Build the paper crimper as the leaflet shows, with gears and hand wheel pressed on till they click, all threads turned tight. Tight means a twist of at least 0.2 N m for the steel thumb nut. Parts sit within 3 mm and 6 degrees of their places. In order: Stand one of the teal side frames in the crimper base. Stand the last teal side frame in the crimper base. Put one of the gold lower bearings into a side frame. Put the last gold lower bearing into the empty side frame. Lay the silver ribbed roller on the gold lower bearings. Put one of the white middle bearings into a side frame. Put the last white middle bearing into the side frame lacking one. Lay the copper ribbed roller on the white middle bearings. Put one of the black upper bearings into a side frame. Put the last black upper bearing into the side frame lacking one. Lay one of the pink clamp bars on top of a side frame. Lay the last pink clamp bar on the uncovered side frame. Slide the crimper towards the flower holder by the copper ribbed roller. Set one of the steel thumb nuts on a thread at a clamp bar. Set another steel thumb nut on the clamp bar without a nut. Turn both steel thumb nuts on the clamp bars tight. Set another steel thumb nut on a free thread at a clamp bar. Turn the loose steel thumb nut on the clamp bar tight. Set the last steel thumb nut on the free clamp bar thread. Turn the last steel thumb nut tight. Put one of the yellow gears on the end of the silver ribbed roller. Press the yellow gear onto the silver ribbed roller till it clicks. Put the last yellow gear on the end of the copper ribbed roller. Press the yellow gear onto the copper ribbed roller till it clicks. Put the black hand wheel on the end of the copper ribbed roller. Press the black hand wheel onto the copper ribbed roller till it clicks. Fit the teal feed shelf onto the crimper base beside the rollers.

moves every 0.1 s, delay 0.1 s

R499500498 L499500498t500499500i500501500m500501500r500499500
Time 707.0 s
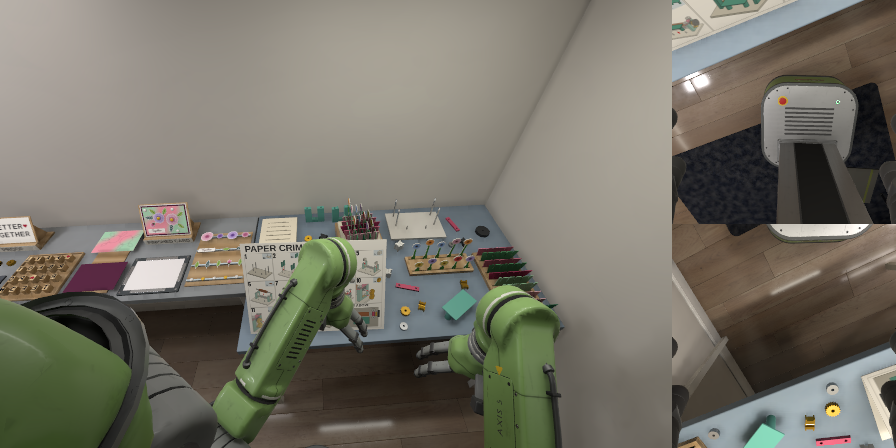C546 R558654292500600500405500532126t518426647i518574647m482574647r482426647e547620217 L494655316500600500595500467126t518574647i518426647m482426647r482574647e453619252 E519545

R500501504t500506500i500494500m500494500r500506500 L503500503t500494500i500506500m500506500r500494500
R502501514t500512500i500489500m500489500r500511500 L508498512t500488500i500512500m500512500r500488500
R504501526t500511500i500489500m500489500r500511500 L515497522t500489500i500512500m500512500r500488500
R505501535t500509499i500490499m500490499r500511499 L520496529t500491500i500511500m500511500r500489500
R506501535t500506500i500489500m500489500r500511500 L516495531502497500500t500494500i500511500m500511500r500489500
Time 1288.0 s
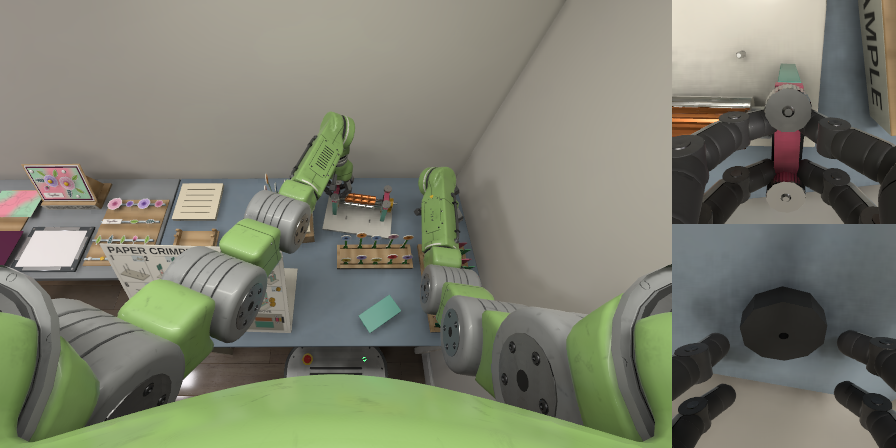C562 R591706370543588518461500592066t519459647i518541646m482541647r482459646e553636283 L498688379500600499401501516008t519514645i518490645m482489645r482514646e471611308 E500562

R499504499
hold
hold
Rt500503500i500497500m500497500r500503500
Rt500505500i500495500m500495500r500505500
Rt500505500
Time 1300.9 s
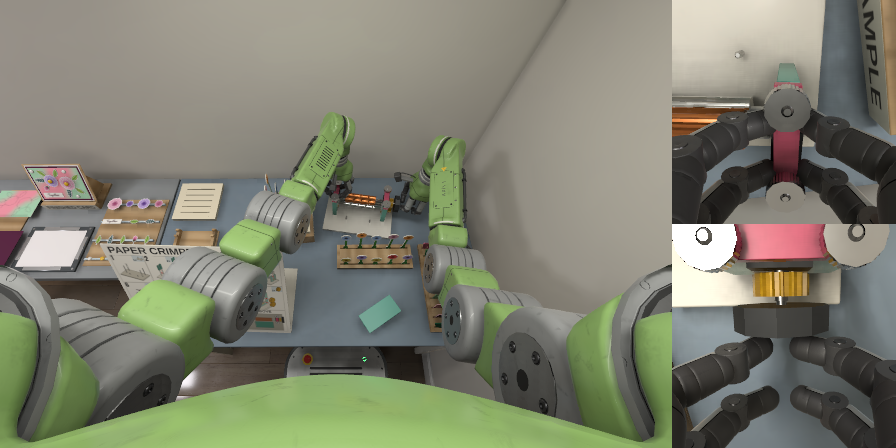C562 R556694370485599502515500599012t518485644i518513643m482513644r482487644e554631291 L498688379500600500401500517008t519514646i518490645m482489645r482514646e472611307 E500562

hold
Ri500509504
hold
hold
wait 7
R497499499
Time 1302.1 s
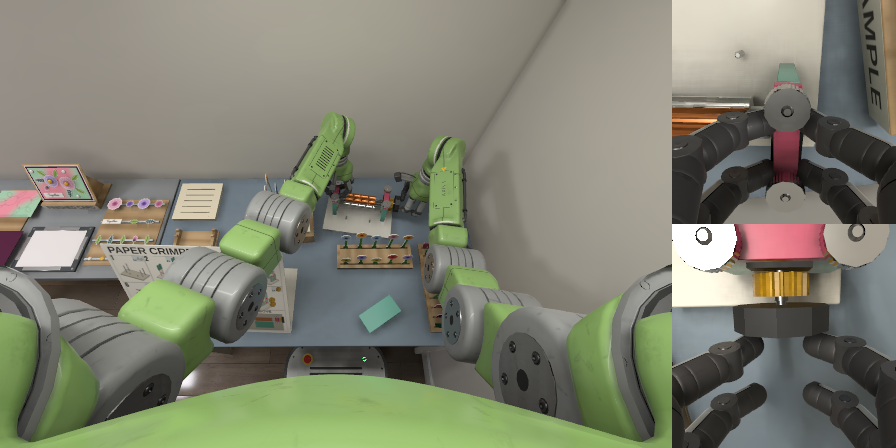C562 R556694370485599502515500599023t518480646i518520647m482520646r482480646e554631291 L498688379500600500401500517008t519514646i518490645m482489645r482514646e472611307 E500562

R494499499
R494499499 L499499498
R495498499 L500499498
R494498500 L502499498
R493499500 L503499497
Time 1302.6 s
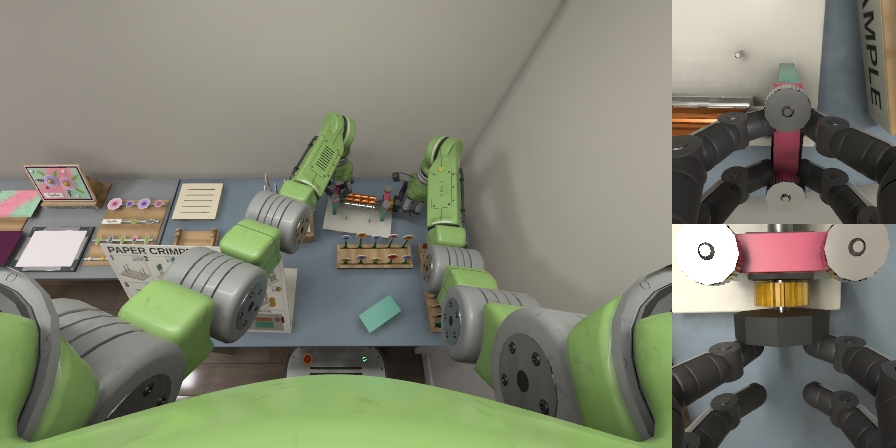C562 R555694370485599502516500599023t518480646i518520647m482520646r482480646e553631291 L498688379500600500401500517008t519514646i518490645m482489645r482514646e472611308 E500562

R492499500 L504499497
R491499500t501499500 L505499497
R490499500 L507499497
R490499500 L508499497
Lt499463475i500544462m500544464r500450460
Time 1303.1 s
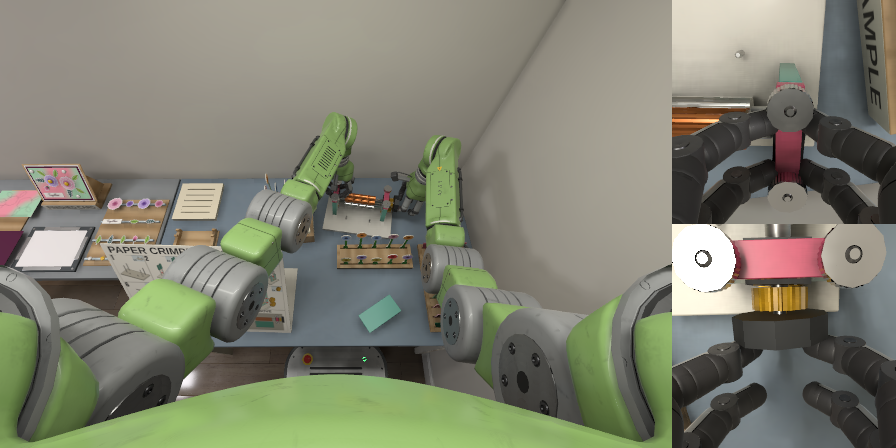C562 R554694370486599503516500599023t518480646i518519646m482520646r482480646e553631292 L499688379499600500401499516008t519515646i518491645m482490644r482515646e472610308 E500562

R489499499
Rt502500501i500502501
hold
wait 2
R492499500t503499500 L505499497
R494499500 L503499497
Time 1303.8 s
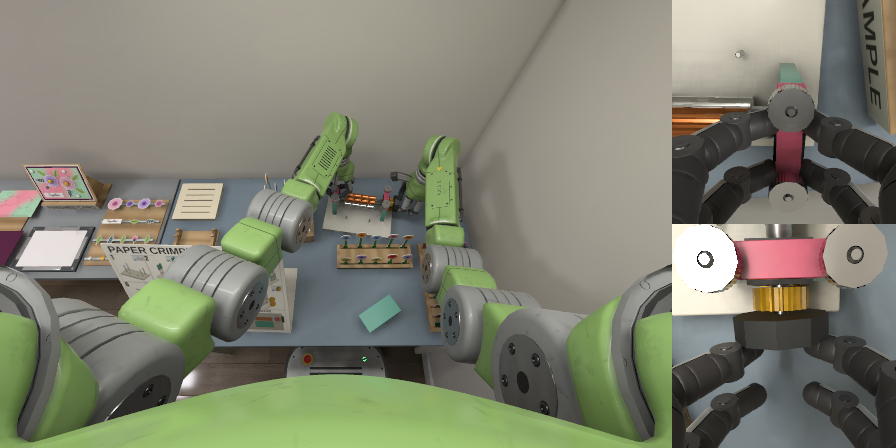C562 R554694370486599503516500599023t518481647i518520647m482520646r482480646e553631292 L498688379498600500401498516008t519515646i518491645m482490645r482515646e472610308 E500562

R495499499 L502499498
R497499498 L500499498
R499499498i500503501 L498499498
R501499499 L497499498
R504499498t501499500 Li500545462m500545462
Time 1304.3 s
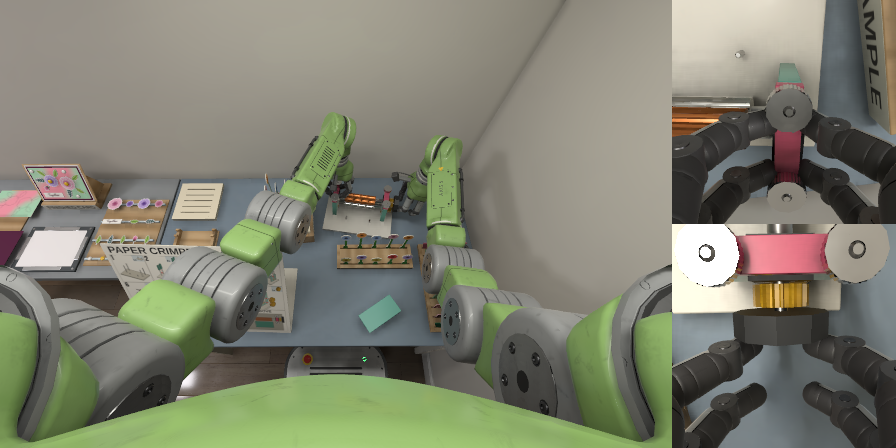C562 R555694370485599502515500599024t520480647i518520647m482520646r482480646e553631291 L498688379500600500401500517008t519514645i518490645m482489645r482514646e471611307 E500562

R506498498i500501500
R504498498t499500500i500499499
R501499498t498501500
hold
hold
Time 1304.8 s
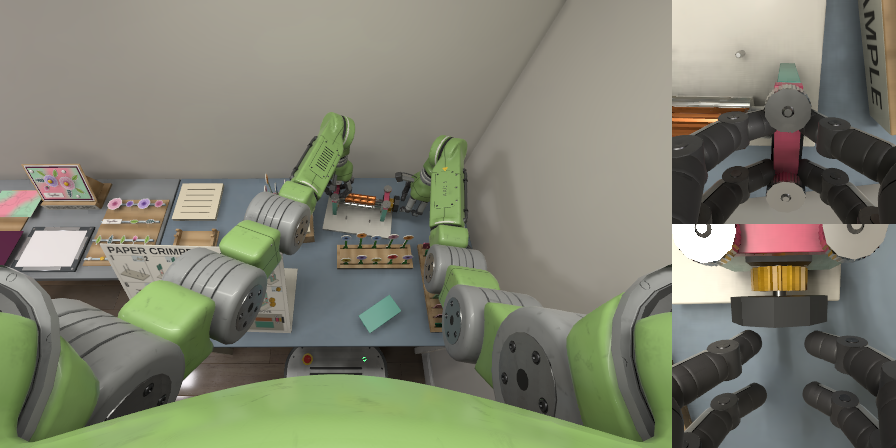C562 R557694369485599502515500599025t519480647i518520646m482520646r482480646e554631291 L498688379500600500401500517008t519514645i518490645m482489645r482514646e471611307 E500562

R499491499 Lt500472484i500537474m500538474r500460474
R500483498 Lt500490496i500515494m500515494r500484494
R503482495 Lt500501500i500499500m500500501r500500501
R507487491 L498497498t500501500m500499500r500501500
R516492484500500499500 L498490498t500502500i500498500m500499499r500502500
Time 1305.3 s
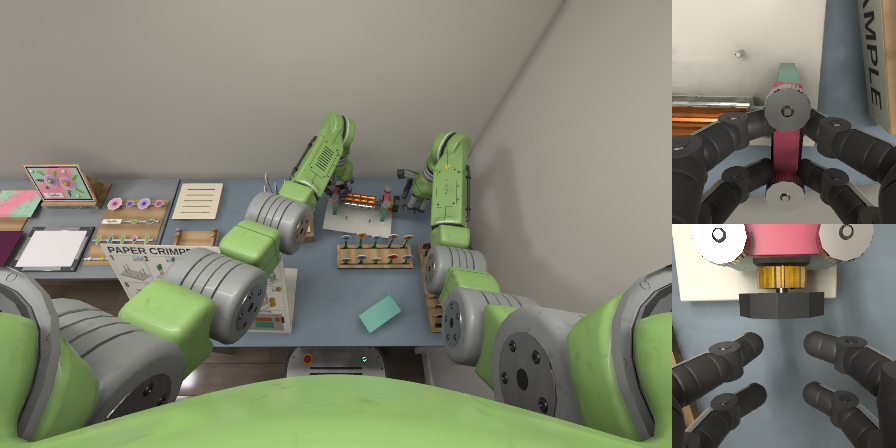C562 R558689368485599503515500599024t518480647i518520646m482520646r482480646e555631290 L498688379500600500401500516012t519516646i518488646m482487647r482515647e471611307 E500562

R523495478 L499482498t500502500i500500499m500499499r500502499
R523498475 L501476496501504500500t500506500i500495499m500494499r500505499
R520499478 L504475490501509500500t500507500i500492499m500492499r500506499
R514500484 L511474478503517499500t500504501i500492501m500493501
R509500490 L518472467505524499500r500503500
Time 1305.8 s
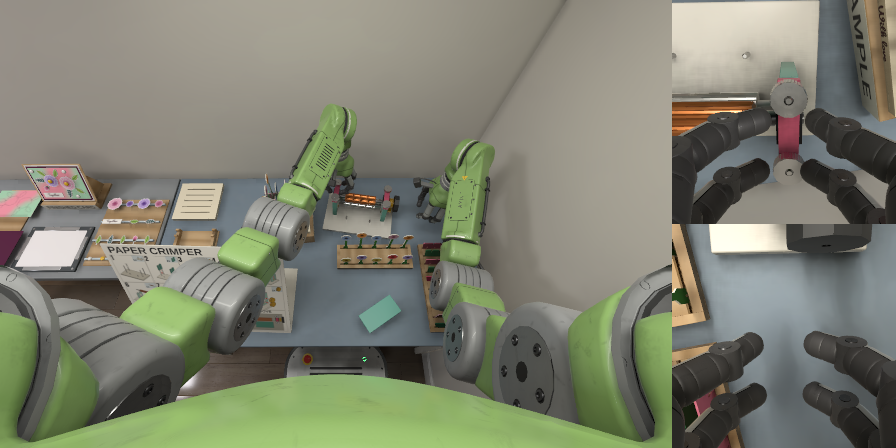C562 R568687359485599503515499599024t518480647i518520646m482520646r482480646e557634283 L499679378500600501402500522023t519522646i518482645m482482645r482520646e471613304 E500562

R504500494 L524472457506531500500m500498501
R501500497500500500500 L528473450507536501500
L530478445507539502500
R499499499 L530484443506541502500
L528491442505544503500
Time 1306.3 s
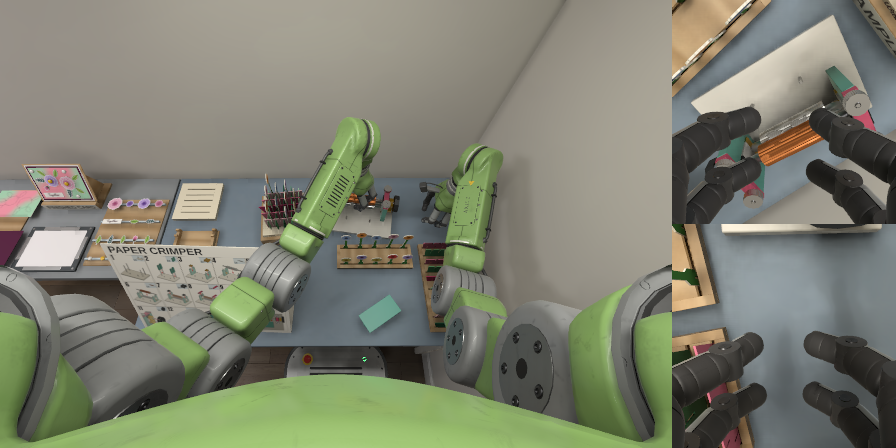C562 R571688357485599503515500599024t518480647i518520646m482520646r482480646e558635281 L512666356504599512429494571029t519523647i518478647m482477647r482523646e471622283 E500562

Re500500502 L526499440503545504500e495503464
L523507440500546504500
L520514440498547503500
L515522441495546501500
L510527443492545500500
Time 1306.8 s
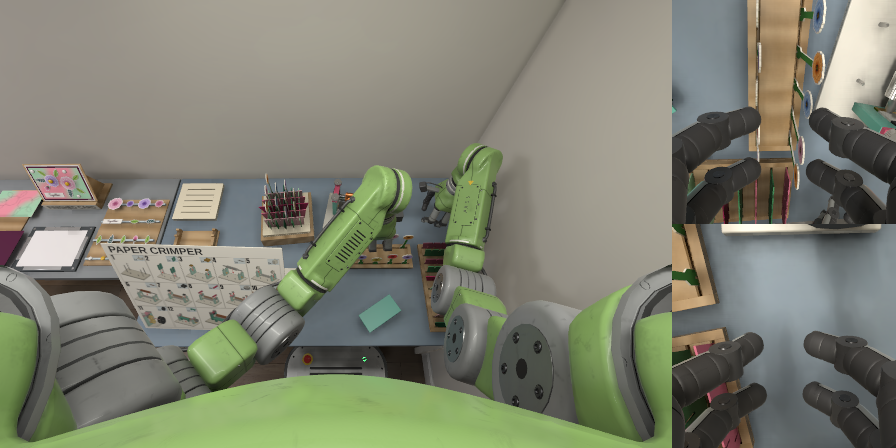C562 R571688357485599503515500599024t518480647i518520646m482520646r482480646e558635282 L526666325509599512504488599029t519523647i518478647m482477647r482523646e468625265 E500562

L504532446491543499500
L499535450490540497500
L495535458490534496500
L493531466492528495500
L493527476494520496500
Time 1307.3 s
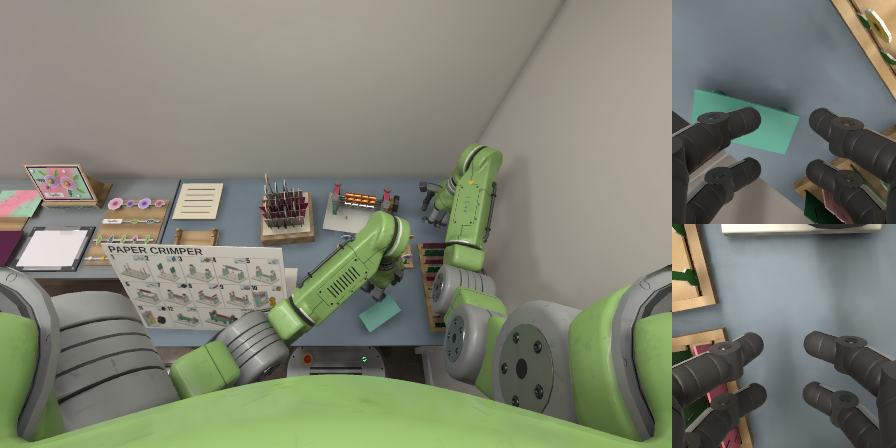C562 R571688357485599503515500599024t518480647i518520646m482520646r482480646e558635282 L528683298512599489570500571029t519523647i518478647m482477647r482523646e462629256 E500562

L495523485496514497500
L497519494498507498500
L498514498
L499507499500500499500
hold
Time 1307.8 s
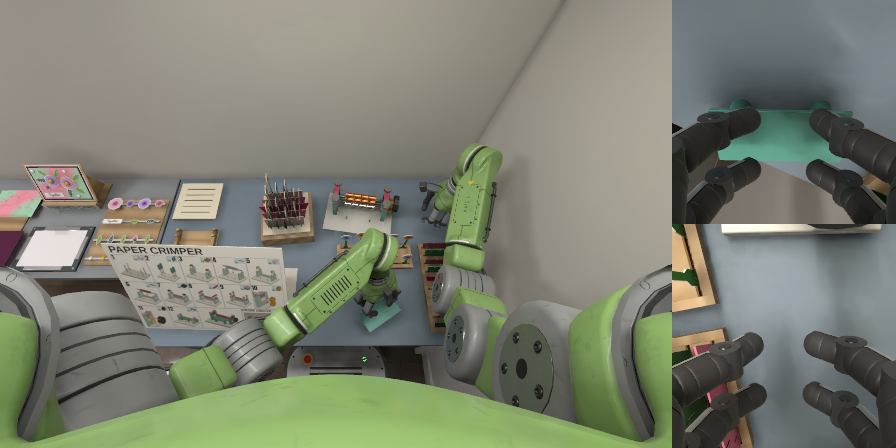C562 R571688357485599503515500599024t518480647i518520646m482520646r482480646e558635282 L526695291513597479585500553029t519523647i518478647m482477647r482523646e459632254 E500562

hold
Lt500503500i500497500m500497500r500502501
Lt500508500i500491500m500492500r500508501
Lt500513500i500486500m500487500r500513500
Lt500516500i500483500m500483500r500517500
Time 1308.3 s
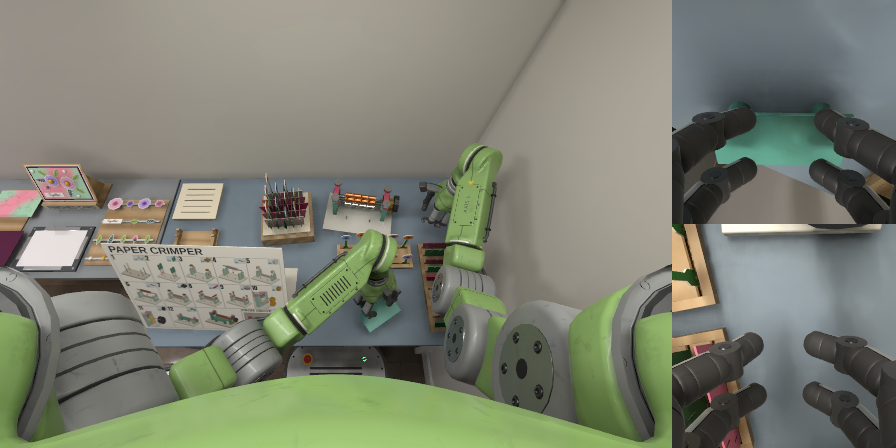C562 R571688357485599503515500599024t518480647i518520646m482520646r482480646e558635282 L526695291513597479585500553044t519530647i518470647m482471647r482529647e459632254 E500562

Lt500518500i500482500m500482500r500518500
Lt500518500i500481500m500481500r500519500
Lt500518500i500481500m500481500r500519500
Lt500518500i500481500m500481500r500519500
L499500499t500516499i500483499m500483499r500517499
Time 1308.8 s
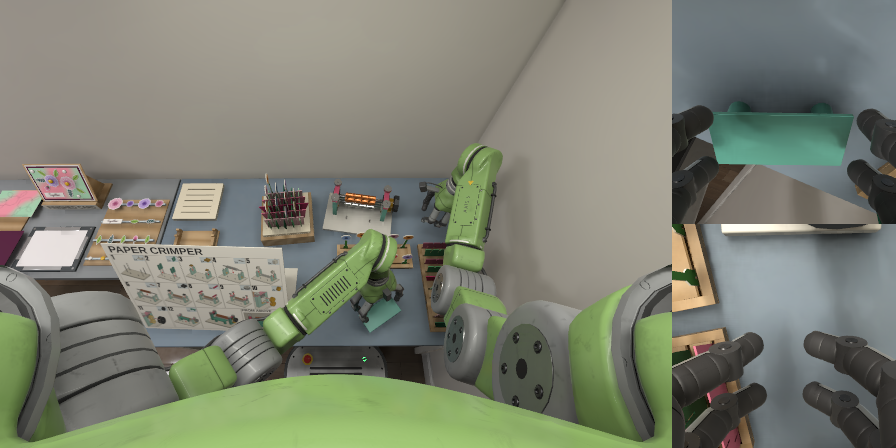C562 R571688357485599503515500599024t518480647i518520646m482520646r482480646e558635282 L526695291513597479585500553100t519558647i518442647m482442647r482558647e459632254 E500562

hold
hold
Lm500498500
hold
hold
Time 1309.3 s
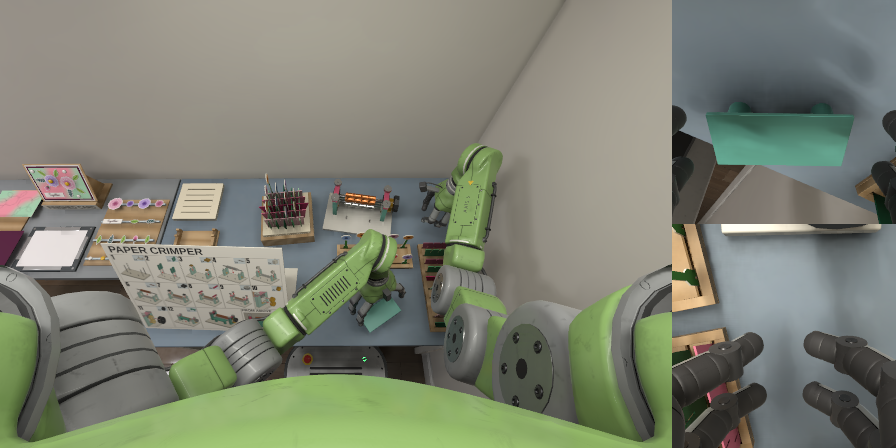C562 R571688357485599503515500599024t518480647i518520646m482520646r482480646e558635282 L526695291513597479585500553121t519569646i518432646m482431647r482568646e459632254 E500562

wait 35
L499500500
hold
hold
hold
L499504497
L498510496501499500500
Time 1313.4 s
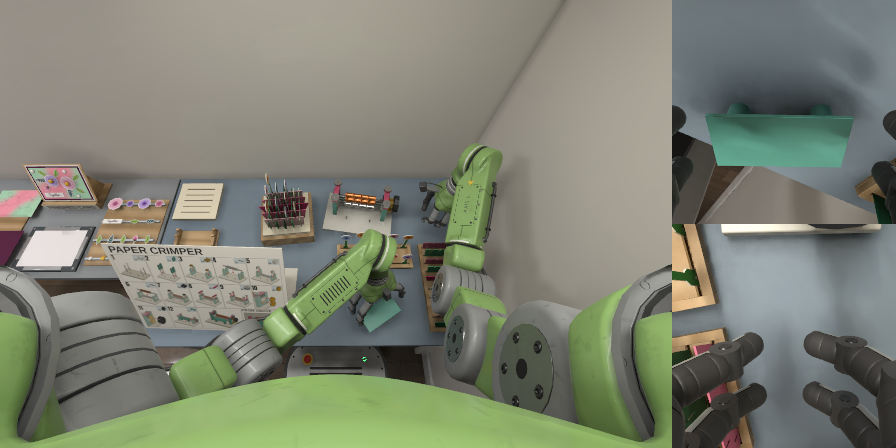C562 R571688357485599503515500599024t518480647i518520646m482520646r482480646e558635282 L526695291513597479585500553121t519569646i518432646m482431647r482568646e459632254 E500562

L498515497
L498516498
L499513499
L499510499
L499505499500500500500
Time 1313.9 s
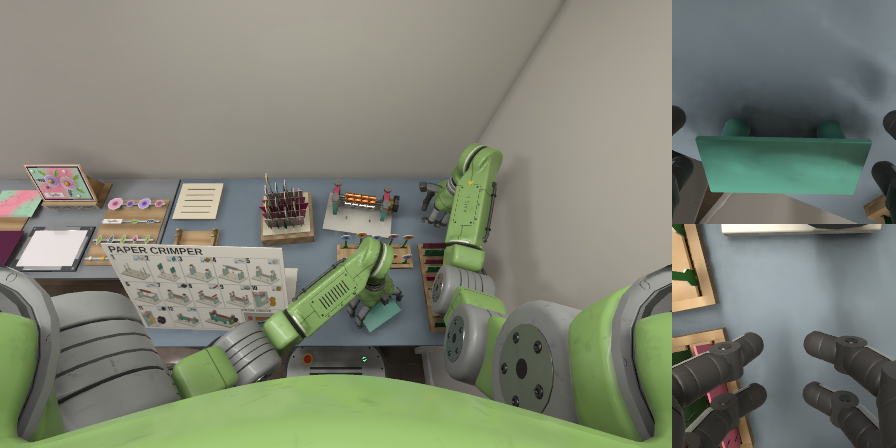C562 R571688357485599503515500599024t518480647i518520646m482520646r482480646e558635282 L526703290513597480584500554121t519569646i518431646m482431647r482568646e458634254 E500562

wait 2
Lm500506500r500493500
hold
Lm500506500r500493500
Lm500507500r500494500
Lr500493500
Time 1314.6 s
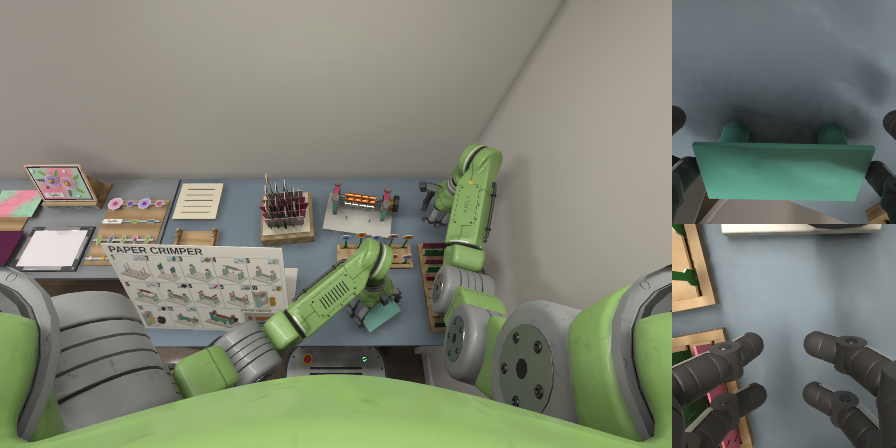C562 R571688357485599503515500599024t518480647i518520646m482520646r482480646e558635282 L526703290513597480584500554121t519569646i518431646m482438647r482561646e458635254 E500562

Lm500508500r500490500
Lm500510500r500488500
Lm500512501r500486501
Lm500516502r500485502
Lm500519502r500484502
Lr500485503
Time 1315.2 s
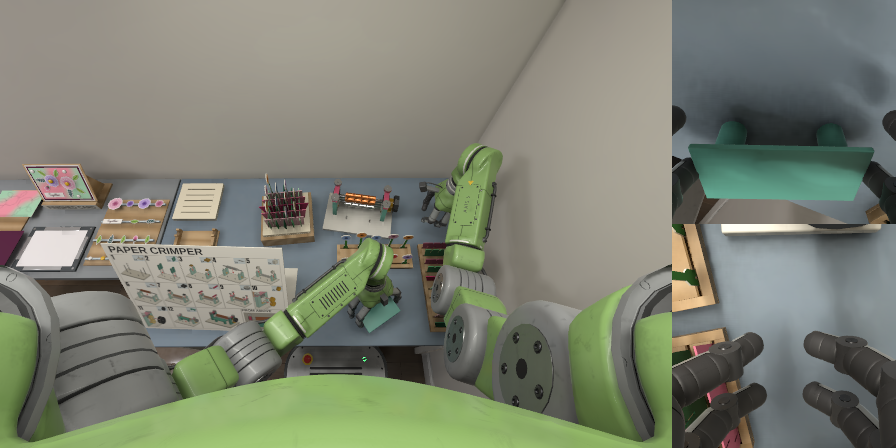C562 R571688357485599503515500599024t518480647i518520646m482520646r482480646e558635282 L526704290513597480584500554121t519569646i518431646m482438645r482559646e458635254 E500562

hold
L499498500
L499490500
L500481500500498500500
L502473503502492499500
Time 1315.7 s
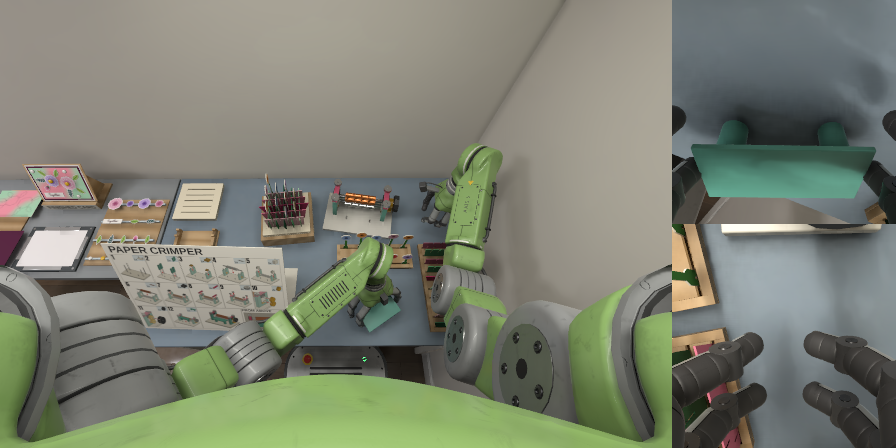C562 R571688357485599503515500599024t518480647i518520646m482520646r482480646e558635282 L526702290513597480584500554121t519569646i518431646m482440646r482561647e458634253 E500562

L503467509503483496500
L500460519504471492500
L495455528504460489500
L489453534502455488500
L484455537499454489500
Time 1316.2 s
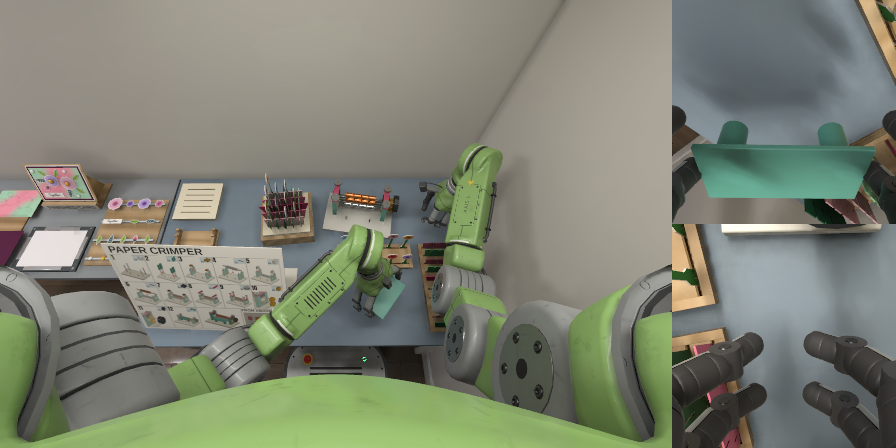C562 R571688357485599503515500599024t518480647i518520646m482520646r482480646e558635282 L526681301531595497547487587121t519569646i518431646m482440646r482560647e451633248 E500562

L481457540495453491500
L481459543492452494500
L482463546491452498500
L484468549490453500500
Re500501501 L488476551490453502500e523484538
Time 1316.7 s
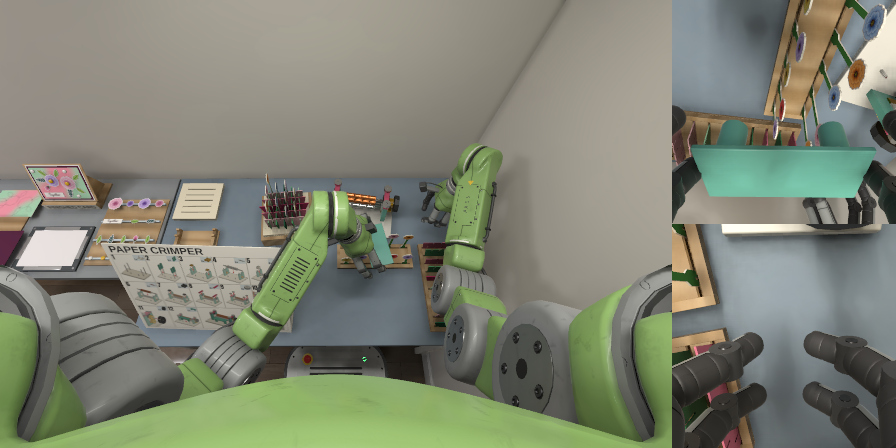C562 R571688357485599503516500599024t518480647i518520646m482520646r482480646e558635282 L517660324535592518462497593121t519569646i518431646m482440646r482560647e456630256 E500562

L492485553491453504500
L497500551494456505500
L501516547496461505500
L504535538498468504500
L504550528500475503500
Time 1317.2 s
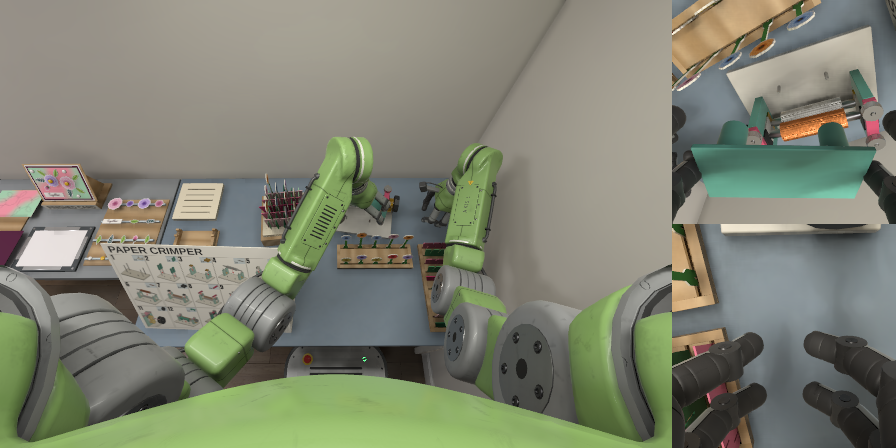C562 R571688357485599503515500599024t518480647i518520646m482520646r482480646e558635281 L513660351511596524408501538121t519569646i518431646m482440646r482561647e468625275 E500562

L503556517501484501500
L502553508502491500500
L501546502502495500500
L501537499
L501527498501500499500
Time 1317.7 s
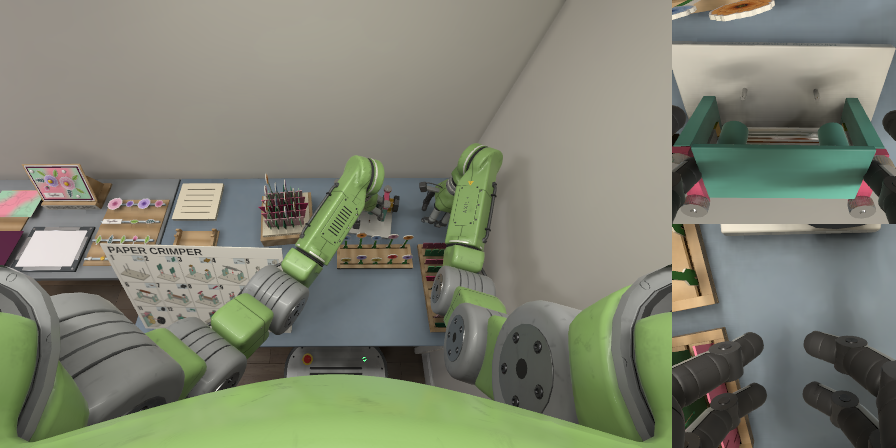C562 R571688357485599503515500599024t518480647i518520646m482520646r482480646e558635281 L515686359503597526401499515121t519569646i518431646m482440646r482561647e470630278 E500562

L500518498
L499508498
hold
hold
L500499499
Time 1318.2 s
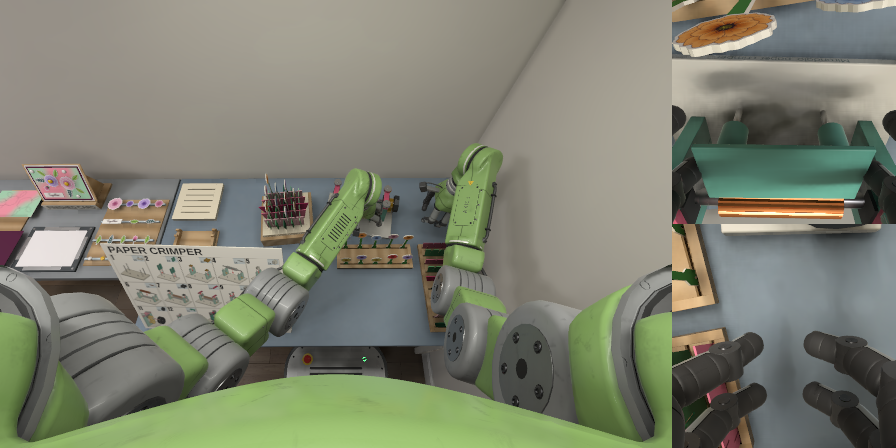C562 R571688357485599503515500599024t518480647i518520646m482520646r482480646e558635281 L515693359504596526401500516121t519569646i518431646m482440646r482561647e470631277 E500562

hold
L499500499
L499504499501502499500
L499508499501503498500
L499509499
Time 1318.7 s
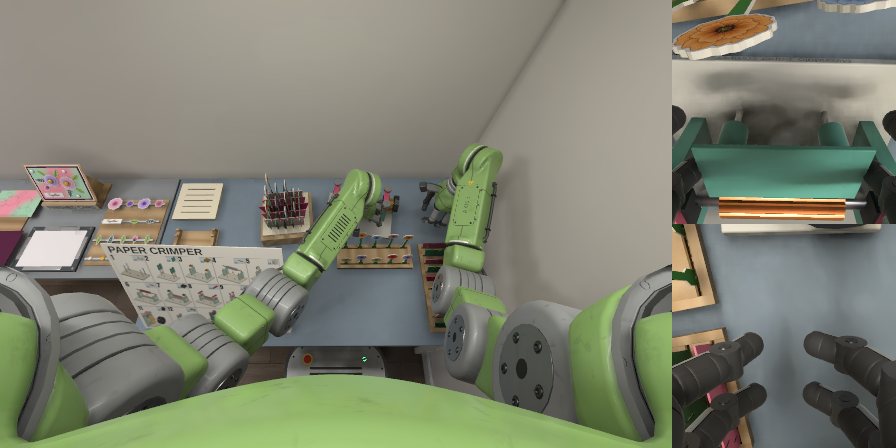C562 R571688357485599503515500599024t518480647i518520646m482520646r482480646e558635281 L515694359505596527402500518121t519569646i518431646m482440646r482561647e469632277 E500562

L498507499501501499500
L499506499
L499508498
L500508499
L500508499
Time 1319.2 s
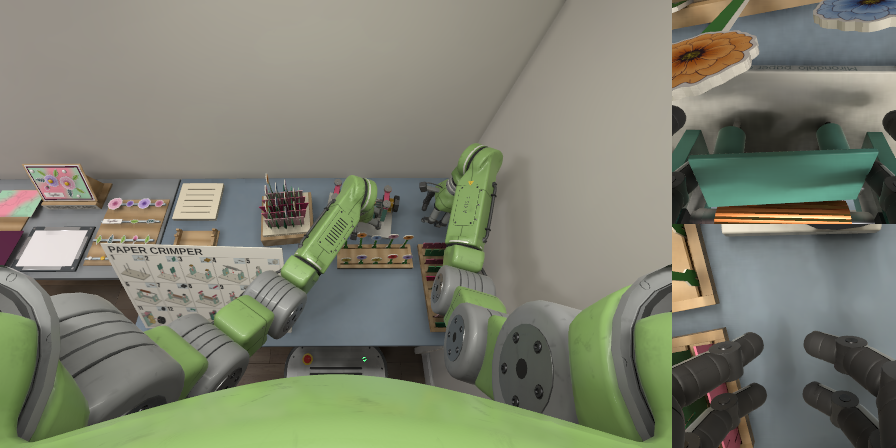C562 R571688357485599503515500599024t518480647i518520646m482520646r482480646e558635282 L515698359507596528402501519121t519569646i518431646m482444646r482562647e469633277 E500562

hold
hold
hold
L499495499
L500490499
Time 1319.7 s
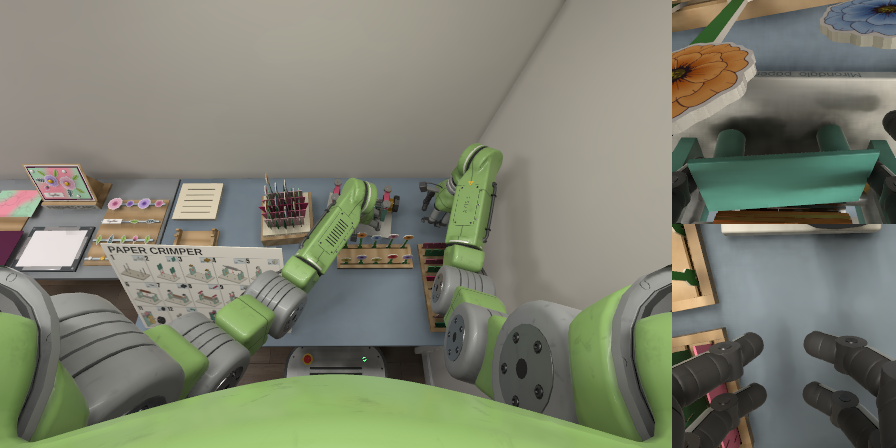C562 R571688357485599503515500599024t518480647i518520646m482520646r482480646e558635281 L515700359506596528402501518121t519569646i518431646m482444646r482562647e469633276 E500562

L500486499
L500485499
L500486499
L500489499
hold
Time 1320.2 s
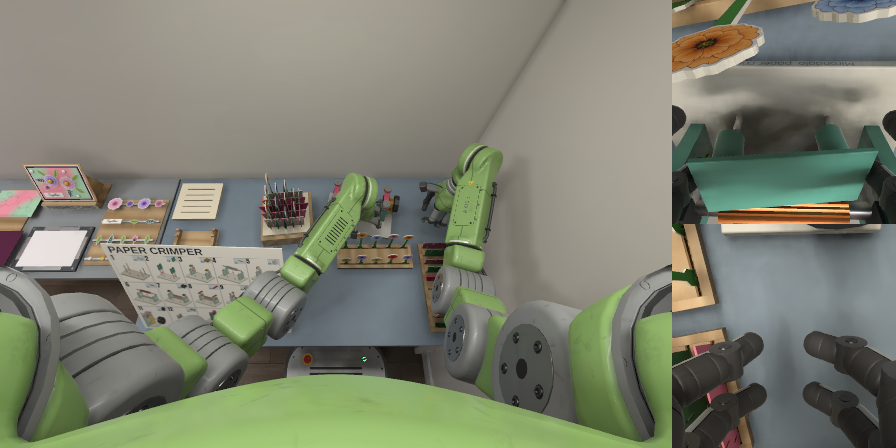C562 R571688357485599503515500599024t518480647i518520646m482520646r482480646e558635281 L515694358507596528402501519121t519569646i518431646m482444646r482561647e469632276 E500562

L499497500
hold
hold
L499502499501500503500
L500505498502499506500
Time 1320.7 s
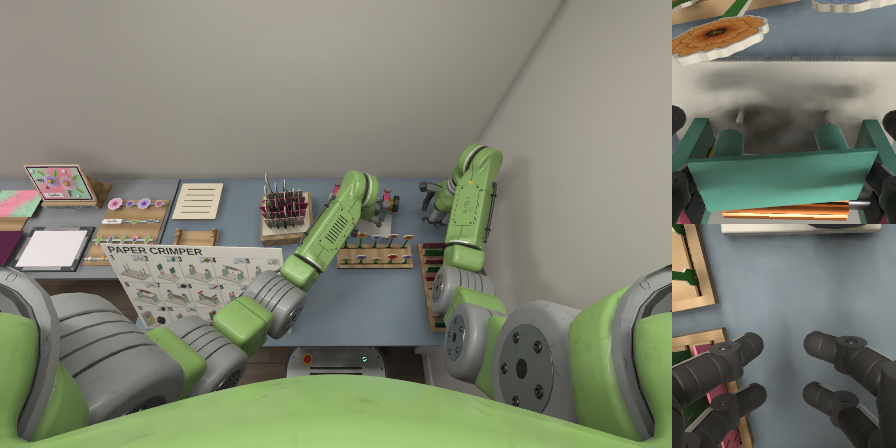C562 R571688357485599503515500599024t518480647i518520646m482520646r482480646e558635281 L515693359506596528402501519121t519569646i518431646m482444646r482561647e469632276 E500562

L501506498502499508500
L501505499502499507500
hold
hold
L499499499
